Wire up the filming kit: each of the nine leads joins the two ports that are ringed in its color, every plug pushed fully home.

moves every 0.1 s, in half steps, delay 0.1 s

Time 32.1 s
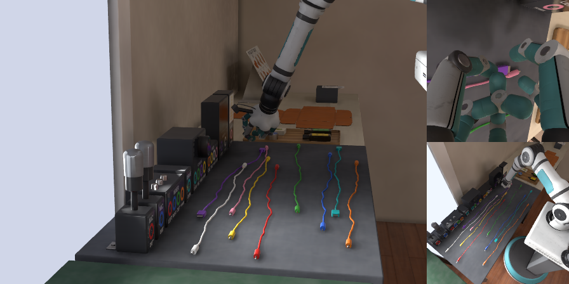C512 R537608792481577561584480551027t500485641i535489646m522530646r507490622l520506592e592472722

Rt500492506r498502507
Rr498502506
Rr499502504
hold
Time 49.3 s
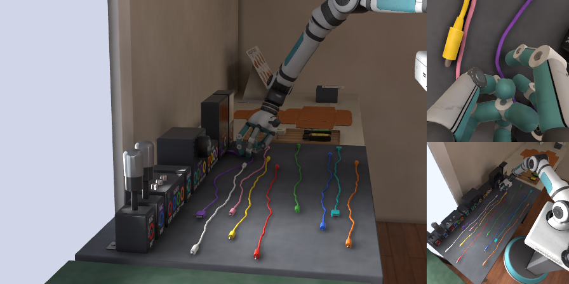C512 R532621780461588473423486563024t500513626i527491647m517523647r515491605l522508582e603494741

R521502512t500515474
R528500517t500515476
R530500517i499500500
R530500519i498499500m498499500
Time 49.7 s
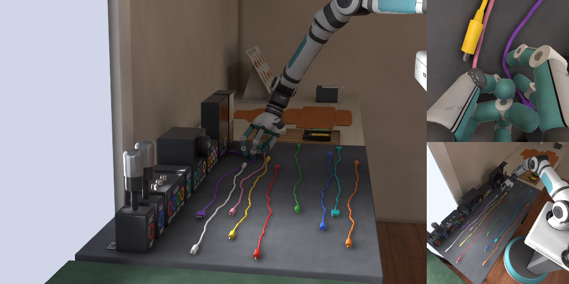C512 R537622783461588473424485563024t500513626i528492647m518523647r515491605l522508581e606494743

R530500519t500515475i497499499
R530500519t500515474i495499498m497498499
R532500518i494499498m496498498
R532500516
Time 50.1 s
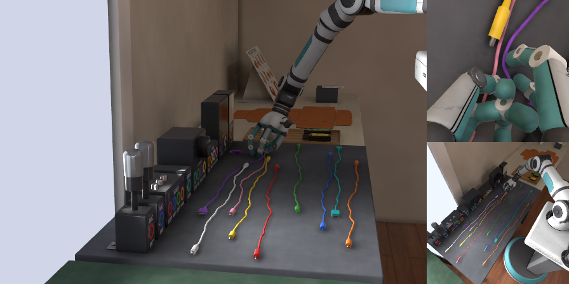C512 R542622787461588473424485563024t500513626i527491646m517523647r515491605l522508581e608494745

R532500516
R530500517t500515476i502500501m502501501
R525498516i503500501m504502502
R516492507i504500502m505503503
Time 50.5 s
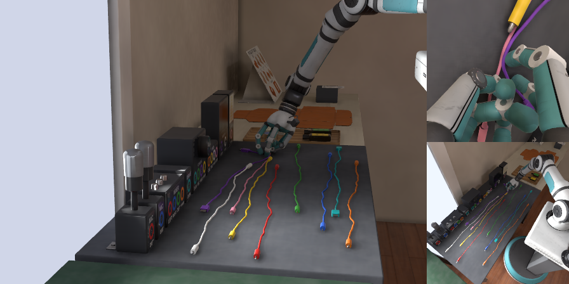C512 R549622792461588473424485563024t500513626i528491647m517523647r515490605l522508581e612494748

R504484499t500515474i501500500m503503502
R495476495i499500500m499500500
R495476493i498500499m497499498
R497484494t500515476i498500499m497498498
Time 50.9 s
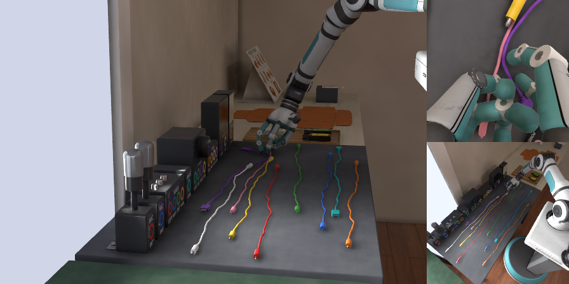C512 R549618791461588473424485563025t500513625i529491647m518524648r515490605l522508581e612491747

hold
hold
hold
R502478498500502500500t500515474
R501462496500508502500
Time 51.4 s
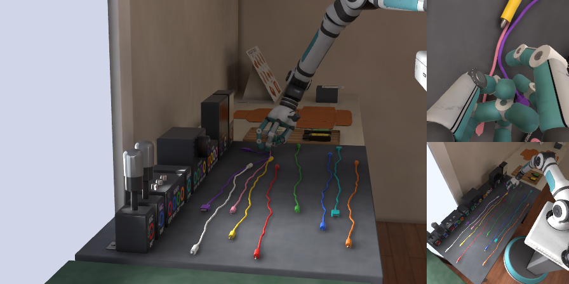C512 R549617791461588473424486563024t500513626i528491646m517523646r515491605l522508581e612489747

R499462494499518504500
R499474492497528505500t500515476
R497480493497532505500
R495484493497534507500
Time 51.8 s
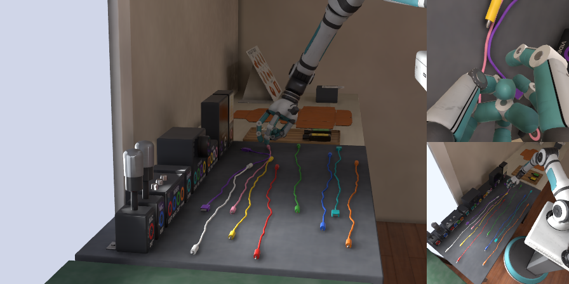C512 R548611791456587478433485572024t500513625i528491646m517523646r515490605l522508581e613482746

R494486491497536507500
R492486491499536506500t500514474
R488488492499534506500
R486490492499534506500
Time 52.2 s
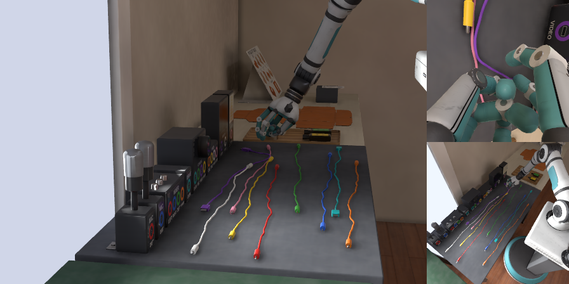C512 R546608790448585489455483588024t500514626i528491646m517523646r516490605l522508581e614475744

R480492494500534508500t500514477
R476494492501534508500
R475496495501536506500
R471498495501536506500t500514476
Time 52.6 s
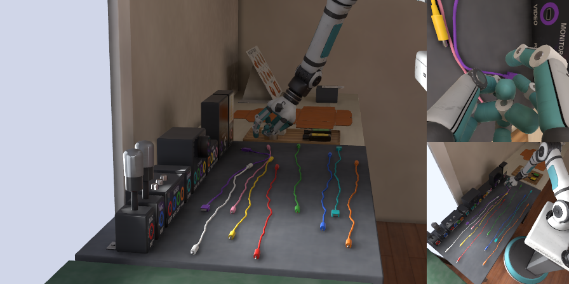C512 R541607789442582503480482596024t500514625i528491646m517523646r516490604l522508580e611471741

R467500496501536508500t500514475
R464502495503534507500
R467502496503532506500
R469500498503530506500t500514477
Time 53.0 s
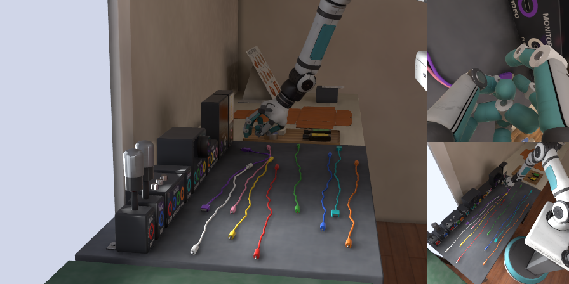C512 R534607789442579519506481598025t500514624i528491646m517523646r516490604l522508580e606471736

R475498499501524506500
R484498499501518504500
R494498499t500514476
Rt500514475
